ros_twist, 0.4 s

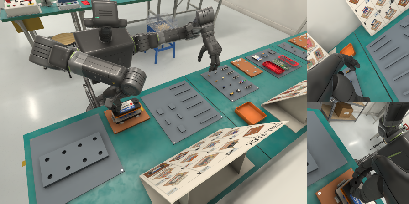R 504 -112 84, 0 0 -100, -90 -43 0, 19, tips 14 29 125, 24 64 126, 6 63 126, -10 40 66, -21 40 59. L 503 389 147, 0 -1 -100, -100 -1 0, 74, tips 15 -2 124, 24 -91 126, 7 -91 125, -10 -40 66, -21 -39 59. Base. Camera 960 -217 639, -55 37 -75, 50 86 5

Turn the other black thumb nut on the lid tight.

right_twist: {linear: {x: 0.000, y: 0.000, z: -0.002}, angular: {x: 0.00, y: 0.00, z: -1.93}}
right_gripper: {position: 0.002}
right_thumb: {thumb_x: 0.006, thumb_y: 0.038, thumb_z: -0.015}
right_index: {index_x: -0.002, index_y: -0.013, index_z: -0.006}
right_middle: {middle_x: 0.000, middle_y: -0.011, middle_z: -0.007}
right_ring: {ring_x: 0.000, ring_y: 0.002, ring_z: -0.007}
right_little: {little_x: 0.002, little_y: 0.000, little_z: -0.006}
left_twist: {linear: {x: 0.001, y: -0.001, z: 0.000}, angular: {x: 0.00, y: 0.00, z: 0.00}}
left_gripper: {position: 0.073}
left_thumb: {thumb_x: 0.000, thumb_y: 0.000, thumb_z: 0.000}
left_index: {index_x: 0.000, index_y: 0.000, index_z: 0.000}
left_middle: {middle_x: 0.000, middle_y: 0.000, middle_z: 0.000}
left_ring: {ring_x: 0.000, ring_y: 0.000, ring_z: 0.000}
left_little: {little_x: 0.000, little_y: 0.000, little_z: 0.000}
cmd_vel: {linear: {x: 0.000, y: 0.000}, angular: {z: 0.000}}
